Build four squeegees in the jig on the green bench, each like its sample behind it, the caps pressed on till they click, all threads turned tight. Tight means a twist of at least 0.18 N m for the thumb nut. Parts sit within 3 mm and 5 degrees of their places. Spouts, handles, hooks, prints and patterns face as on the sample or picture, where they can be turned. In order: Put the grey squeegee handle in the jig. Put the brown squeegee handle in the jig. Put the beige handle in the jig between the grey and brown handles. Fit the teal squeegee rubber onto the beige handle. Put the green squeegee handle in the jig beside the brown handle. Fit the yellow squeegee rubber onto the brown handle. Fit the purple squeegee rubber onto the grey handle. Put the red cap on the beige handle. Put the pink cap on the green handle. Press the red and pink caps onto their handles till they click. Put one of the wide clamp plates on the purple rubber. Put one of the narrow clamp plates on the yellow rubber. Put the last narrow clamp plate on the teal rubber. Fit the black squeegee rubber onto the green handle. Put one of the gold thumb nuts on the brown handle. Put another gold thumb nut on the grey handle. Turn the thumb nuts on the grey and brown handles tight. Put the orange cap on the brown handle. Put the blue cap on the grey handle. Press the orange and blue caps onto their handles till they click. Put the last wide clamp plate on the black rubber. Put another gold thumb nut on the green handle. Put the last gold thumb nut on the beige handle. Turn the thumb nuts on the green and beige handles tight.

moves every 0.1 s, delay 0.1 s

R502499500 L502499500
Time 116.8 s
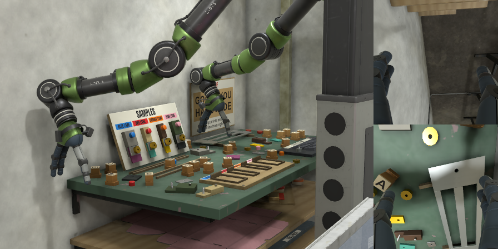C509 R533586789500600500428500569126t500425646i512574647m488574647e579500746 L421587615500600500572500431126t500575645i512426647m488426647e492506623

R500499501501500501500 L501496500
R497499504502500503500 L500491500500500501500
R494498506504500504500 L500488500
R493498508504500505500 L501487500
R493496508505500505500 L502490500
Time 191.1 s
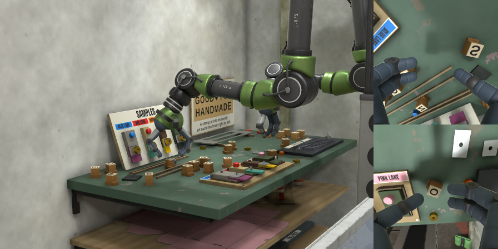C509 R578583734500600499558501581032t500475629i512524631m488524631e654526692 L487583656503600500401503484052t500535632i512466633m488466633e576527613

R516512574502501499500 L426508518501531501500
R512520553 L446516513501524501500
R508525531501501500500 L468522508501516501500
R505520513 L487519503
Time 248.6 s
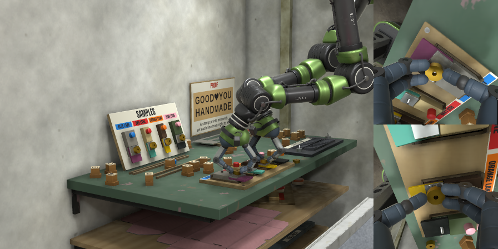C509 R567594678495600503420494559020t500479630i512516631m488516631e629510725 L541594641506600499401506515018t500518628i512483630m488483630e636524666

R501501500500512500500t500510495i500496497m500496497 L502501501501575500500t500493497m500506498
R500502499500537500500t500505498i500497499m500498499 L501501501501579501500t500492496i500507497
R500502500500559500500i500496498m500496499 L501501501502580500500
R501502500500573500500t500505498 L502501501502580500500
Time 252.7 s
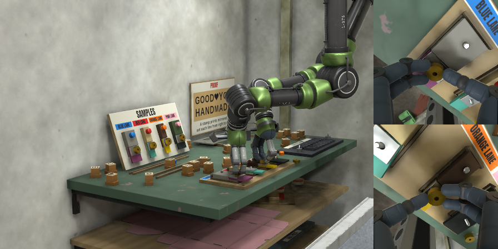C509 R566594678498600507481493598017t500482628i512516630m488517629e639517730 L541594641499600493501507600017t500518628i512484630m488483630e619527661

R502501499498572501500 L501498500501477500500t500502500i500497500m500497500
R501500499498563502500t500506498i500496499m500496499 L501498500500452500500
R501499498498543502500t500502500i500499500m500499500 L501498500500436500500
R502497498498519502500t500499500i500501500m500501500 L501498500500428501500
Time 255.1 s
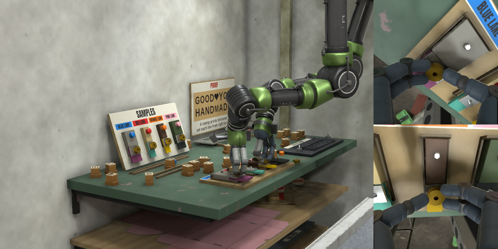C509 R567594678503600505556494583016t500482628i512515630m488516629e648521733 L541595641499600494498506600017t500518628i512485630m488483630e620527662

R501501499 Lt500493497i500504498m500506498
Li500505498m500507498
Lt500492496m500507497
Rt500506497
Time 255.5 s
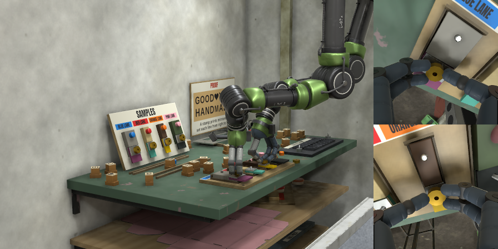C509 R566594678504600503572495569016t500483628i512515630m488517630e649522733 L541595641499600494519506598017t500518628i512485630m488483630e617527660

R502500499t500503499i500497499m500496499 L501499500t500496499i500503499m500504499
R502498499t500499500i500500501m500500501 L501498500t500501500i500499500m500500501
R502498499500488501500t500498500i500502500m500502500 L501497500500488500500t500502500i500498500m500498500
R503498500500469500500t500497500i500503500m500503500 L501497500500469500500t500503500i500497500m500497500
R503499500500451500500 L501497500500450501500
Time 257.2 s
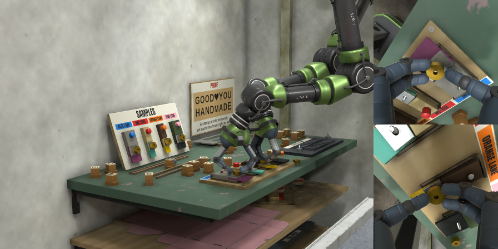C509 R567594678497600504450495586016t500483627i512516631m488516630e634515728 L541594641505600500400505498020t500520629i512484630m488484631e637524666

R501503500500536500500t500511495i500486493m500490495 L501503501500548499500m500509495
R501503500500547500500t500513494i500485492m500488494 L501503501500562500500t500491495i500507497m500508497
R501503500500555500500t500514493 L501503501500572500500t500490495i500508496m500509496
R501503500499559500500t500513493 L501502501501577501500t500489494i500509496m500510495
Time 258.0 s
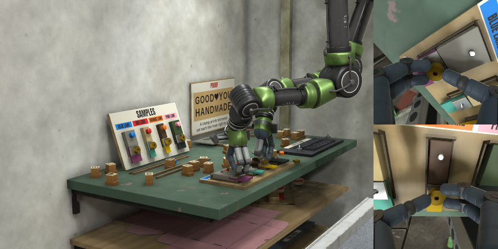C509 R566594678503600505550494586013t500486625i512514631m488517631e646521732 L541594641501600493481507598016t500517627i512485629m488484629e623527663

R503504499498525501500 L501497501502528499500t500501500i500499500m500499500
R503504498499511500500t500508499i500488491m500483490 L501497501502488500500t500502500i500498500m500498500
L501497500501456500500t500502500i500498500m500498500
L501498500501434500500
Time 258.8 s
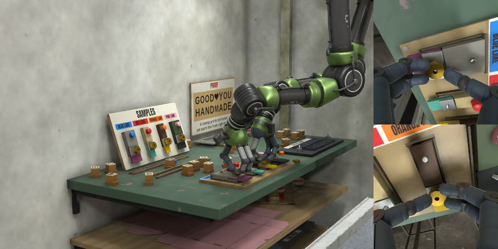C509 R566594678503600503572496569012t500487625i512513631m488518631e649522733 L541594641504600496441506580020t500520629i512483630m488484631e626526665

L501501499500500500500t500489494i500508496m500506496
L501502499500524500500t500484490i500512494m500510494
Rt500506500i500487490 L501503499500548500500t500487492
L501504500500567500500i500513495m500511495
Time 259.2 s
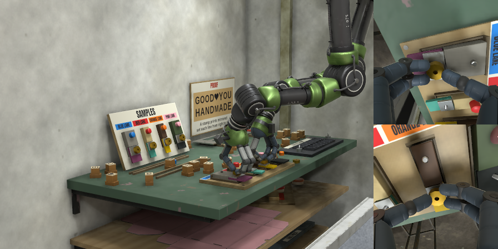C509 R566594678503600503572496569012t500486625i512513631m488518631e649522733 L541594641503600495446506584014t500515625i512484629m488485629e627526665

L501504500500572500500t500491497i500513494
L501503500501555499500m500512494
R504505499 Li500514493
L501504500501513499500
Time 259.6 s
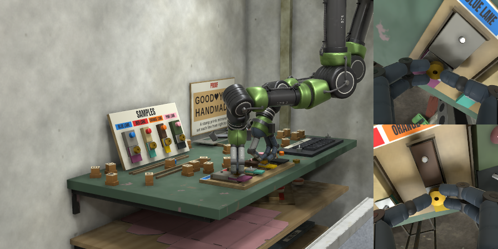C509 R566594678502600503572497569012t500486626i512513631m488518631e649522733 L541594641499600494512507599013t500514624i512484630m488485630e618527661

Rt500506500m500482488
hold
hold
R503506499500500500500t500503500i500493495m500490494 L501502500t500496499i500507497m500506497
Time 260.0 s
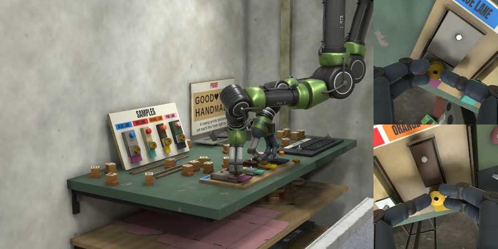C509 R566594678502600502573497569012t500486626i512513630m488518631e650522733 L541594641499600494518506598013t500514625i512484630m488485630e617527660

R503506500t500500499i500500501m500500501 L500500500500497500500t500501500i500501500m500501500
R503506500500500500500t500499500i500502500m500502500 L500500500500478500500i500499500m500499500
R503505500t500497500i500503500m500503500 L500500500500455500500t500503500i500497500m500497500
R502503500t500495501i500504500m500504500 L500500500500438500500
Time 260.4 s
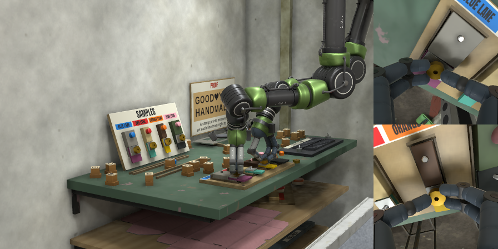C509 R566594678502600502572497569013t500486624i512514630m488519631e650522733 L541594641500600494507506600015t500515624i512484630m488484630e618527661

Rt500490503i500511500m500507500 L500500499500429501500
R502500500t500487505m500505500 L501500499500427501500
R501496500t500490504m500502500 L501500499500429501500t500506506i500504501m500504501
R502489500500498501500t500497502i500502500 L501499500500449502500t500506505
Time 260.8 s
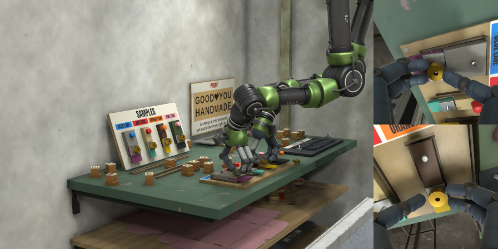C509 R566595678502600502572497569032t500475628i512523630m488525631e650522733 L540594641505600495436507576019t500518625i512481630m488482630e626526665

R502483501500493501500t500503501i500496500m500496500 L501499501500471502500i500505500m500505500
R503476504500477501500m500495500 L501499501i500505500m500500499
R503473509500460501500t500504500i500495500m500495500 Li500505499
R504476516500447502500t500501500i500499500m500499500 L500502501i500505500
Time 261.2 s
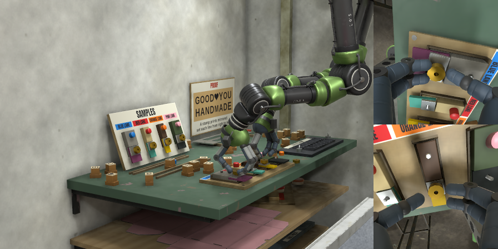C509 R567589678501600503562497578028t500476629i512521630m488521631e651522734 L541594641505600497413506549021t500523629i512486631m488484631e632525667

R503481522500441504500t500505498i500497499m500497499 L500503501500504500500t500497499i500502499m500503499
R503488526500439506500t500503500i500499500m500499500 L501503501500523500500t500490495i500506496m500508497
R501493527500438507500t500504499i500497499m500497499 L501502501500546500500t500484491i500510493m500513494
R499497527501438509500t500500501i500500501m500500501 L501501502500563500500t500485491i500511493m500513493
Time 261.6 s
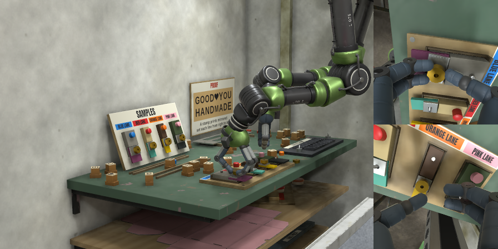C509 R568583685495600503503498600022t500480628i512519630m488519630e650523737 L541595641505600496420506559017t500520628i512489630m488485630e631525666

R496498526503439510500 L501501502501571500500i500512494m500513494
R494499526505440512500 L501501502501574500500m500514494
R493499526506440514500 L502500502502571499500t500486493
R493500525508440515500 L502500502502552499500
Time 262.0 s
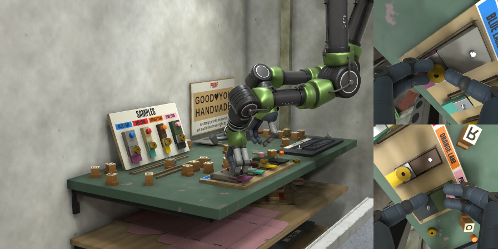C509 R566583694482598498440490579022t500480629i512519631m488519631e647522738 L540595641501600493483507598016t500520627i512488630m488485630e622527663

R493500525509441515500 L502500502502530499500
R495500526511441514500 L501501502i500514492m500511494
R497500527513441514500 L500501502501505500500
R502500528515441512500
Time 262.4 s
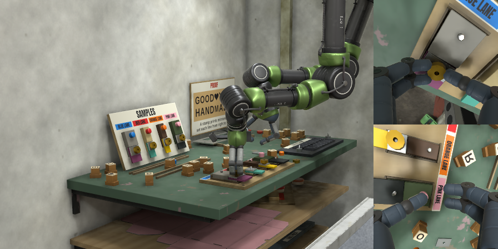C509 R563583702468594491407471524022t500480629i512519631m488519631e646521739 L541595641499600494518506598016t500519627i512486631m488488630e617527660

R506500529517441511500
R511499531519442508500
R517500534520442506500
R522500536520441503500
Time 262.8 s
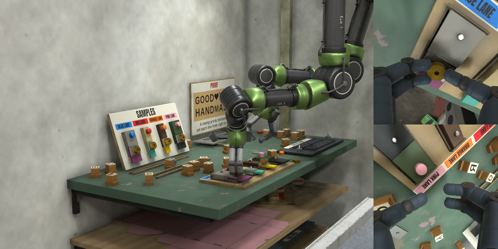C509 R565583712465592486418462457022t500480629i512519631m488519631e650523740 L541595641499600494518506598016t500519627i512486631m488487630e617527660

R527500539520441501500
R531500541520441498500
R535500543520441496500
R540501544518442491500 Lt500487494i500516491m500511493
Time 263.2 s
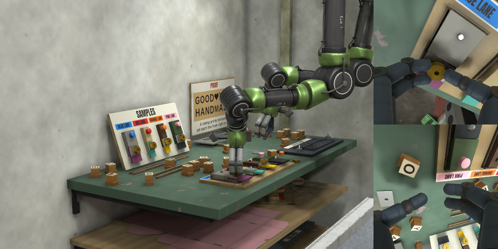C509 R573583724473595485465476410022t500480629i512519631m488519631e661526744 L541595641499600494518506598016t500519627i512486631m488487630e617527660

R545504545517442488500
R544509542514443487500
R538514537511445488500
R527519526507456491500
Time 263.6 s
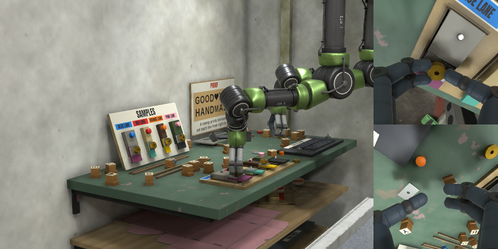C509 R587585738494599491526493404022t500480629i512519631m488519631e676527749 L541595641499600494518506598016t500519627i512486631m488487630e617527660

R516522516504469495500
R508517507502483498500
R503510503
hold
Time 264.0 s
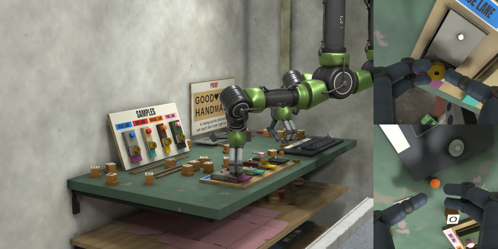C509 R593591743502600495557495418022t500480629i512519631m488519631e685527751 L541595641499600494518506598016t500519627i512486631m488487630e617527660

hold
hold
R500500500
hold
hold
R499500500
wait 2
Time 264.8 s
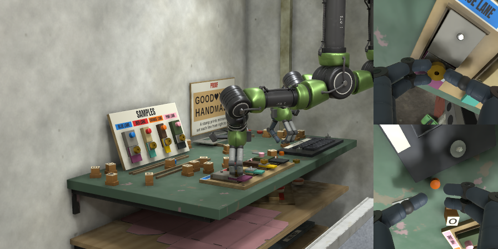C509 R593591743502600495558495418022t500480629i512519631m488519631e685527752 L541595641499600494518506598016t500519627i512486631m488487630e617527660

hold
R501511501500500499500 L500501501500501500500t500491496i500513493m500509494
R501521501 L501501501500500500500t500497499i500505498m500503498
R501527501 Lt500501500i500499500m500499500
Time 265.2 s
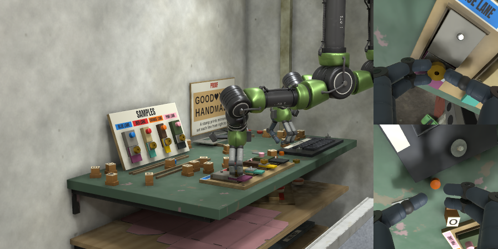C509 R593593743503600495558495418022t500480629i512519631m488519631e685527751 L541595641499600494518506598016t500520628i512486631m488488630e617527660

R500526501 Lt500502500i500498500m500498500
R500520500 L500500500t500503500i500497500m500496500
R501514500t500504501i500495500m500495500 L500499500t500504500i500496500m500495500
R501508500 L500497500t500506501i500490500m500488500
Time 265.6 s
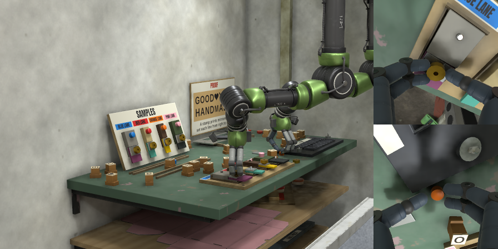C509 R593601743503600495557494418022t500480629i512519631m488519631e683527751 L541595641499600494518506598022t500522628i512483631m488485630e617527660

R501505500t500505500i500495500m500494500 L501495500t500503501i500492500
Rt500506500i500495500m500494500 L501490500t500501501i500495500m500494500
Rt500505500i500495500m500494500 L500483501499501501500t500498501i500500499m500500501
Rt500501499i500499499m500499499 L493474505498505502500t500499500i500503499m500503500
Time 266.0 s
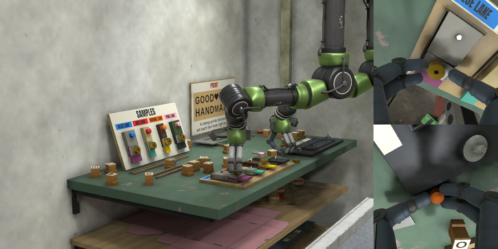C509 R592602743503600496557495418011t500485630i512514631m488513632e683527751 L541593641499600494518506598034t500526629i512476631m488475630e617527660

R502500499t500502498i500497498m500497498 L483469512497509504500t500499500i500501500m500502500
R502496499t500505496i500496496m500496496 L470473529498514503500t500498499i500502500
R502489500 L459482546498518502500t500499500i500500501
R501478500t500506497i500495498m500495497 L452490559498522501500
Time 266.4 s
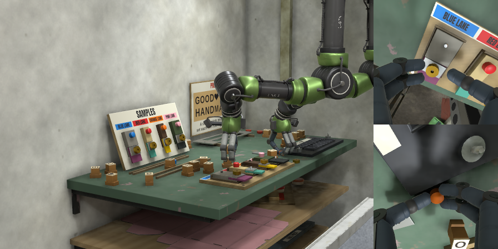C509 R593602743503600496557495418010t500486629i512513630m488512631e683527751 L534584647495600492528509595030t500524629i512477630m488477631e616527660

R501468500 L449496565498523501500i500499500
R500461500 L448498568498524501500
R501459500 L448499570499524500500
R501464500 L448499571499525500500
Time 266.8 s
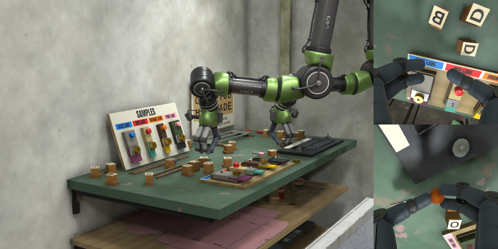C509 R592592743503600495557495418009t500486628i512513631m488513631e684527751 L518583667492599490552512585030t500524629i512477631m488477631e602527658

R502472500 L448499571499525500500
R502483500 L448499571499525501500
L448499570499525501500
L450502566499524501500
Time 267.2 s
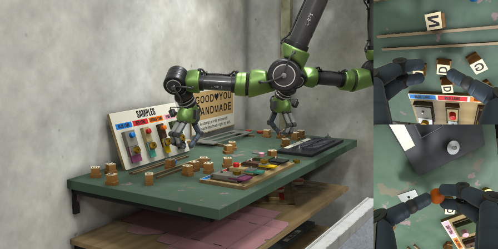C509 R593583743503600495557495418009t500486628i512513631m488513631e685527752 L500583690490599491573514567030t500524629i512477631m488477631e580521665

L453506561499522501500
L465514546499518501500
L480521529500512501500
L493519513500507501500
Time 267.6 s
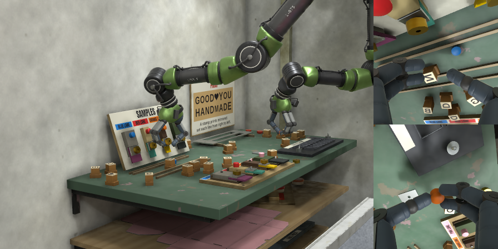C509 R593583743503600495557494418009t500486628i512513631m488513631e685527752 L485587709487599492587515547030t500524629i512477631m488477631e558507677

L499512504
hold
hold
hold
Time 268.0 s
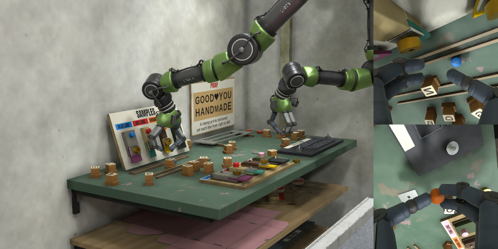C509 R593583743503600495557494418009t500486628i512513631m488513631e685527752 L484591711486599492589516544030t500524629i512477631m488477631e552501681

hold
Rt500504499i500495497 L503507502
L504514504501499500500
L504518504
